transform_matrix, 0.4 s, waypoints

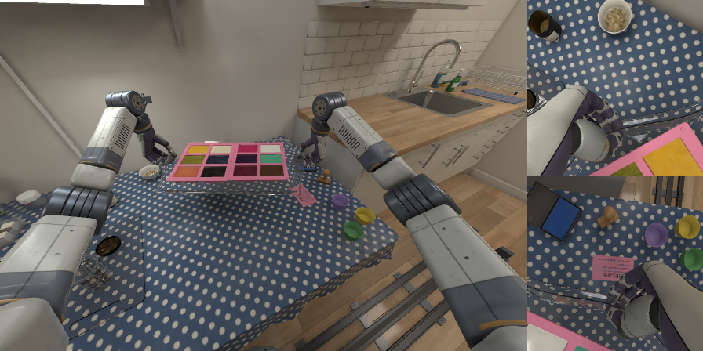R 697 -102 212, 12 67 -73, 3 -74 -67, 0, tips 17 45 120, 23 60 125, 4 58 124, -13 57 122, -27 65 110. L 687 386 210, 15 -66 -74, 2 -74 67, 0, tips 15 -45 121, 19 -60 125, 4 -58 124, -12 -58 122, -29 -65 109. Base. Head 3 41. Camera 137 5 608, 75 4 -66, 5 -100 0
right matrix: 0.992 0.026 0.121 0.697 -0.062 -0.739 0.671 -0.102 0.107 -0.673 -0.732 0.212; gripper: 0.000; thumb: 0.017 0.045 0.120; index: 0.023 0.060 0.125; middle: 0.004 0.058 0.124; ring: -0.013 0.057 0.122; little: -0.027 0.065 0.110
left matrix: 0.988 0.017 0.154 0.687 0.116 -0.744 -0.658 0.386 0.104 0.668 -0.737 0.210; gripper: 0.000; thumb: 0.015 -0.045 0.121; index: 0.019 -0.060 0.125; middle: 0.004 -0.058 0.124; ring: -0.012 -0.058 0.122; little: -0.029 -0.065 0.109
base: 0.000 0.000 0.000
head: 0.052 0.721

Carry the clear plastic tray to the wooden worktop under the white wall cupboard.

right matrix: 0.990 0.011 0.138 0.717 -0.084 -0.744 0.663 -0.192 0.109 -0.668 -0.736 0.240; thumb: 0.018 0.071 0.105; index: 0.020 0.036 0.113; middle: 0.004 0.051 0.120; ring: -0.012 0.052 0.119; little: -0.026 0.059 0.109
left matrix: 0.990 0.010 0.144 0.713 0.103 -0.744 -0.661 0.296 0.100 0.669 -0.737 0.239; thumb: 0.020 -0.073 0.104; index: 0.019 -0.038 0.116; middle: 0.005 -0.049 0.120; ring: -0.012 -0.051 0.119; little: -0.028 -0.061 0.108
head: 0.050 0.721
